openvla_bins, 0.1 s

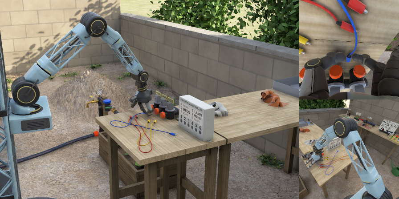R -23 89 2452, 13 86 50, -53 -37 77, 16, tips 0 -21 157, 30 125 157, 0 19 160, -30 125 157. Camera 883, 0 -95 -32

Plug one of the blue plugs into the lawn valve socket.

128 128 128 128 128 128 28 128 128 128 128 128 128 128 128 128 128 128 128
